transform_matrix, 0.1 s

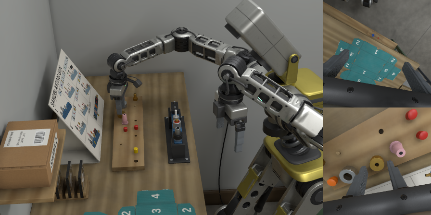R 498 -419 61, 0 -1 -100, 47 88 -1, 41. L 350 270 355, 0 0 -100, 0 100 0, 110. Camera 891 1368 1244, -25 -80 -55, -95 32 -3
right matrix: -0.881 0.473 -0.003 0.498 0.473 0.881 -0.005 -0.419 0.001 -0.006 -1.000 0.061; gripper: 0.041
left matrix: -1.000 0.000 0.000 0.350 0.000 1.000 0.000 0.270 0.000 0.000 -1.000 0.355; gripper: 0.110

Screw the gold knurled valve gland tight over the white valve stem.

right matrix: -0.881 0.473 -0.003 0.498 0.473 0.881 -0.005 -0.419 0.000 -0.006 -1.000 0.051
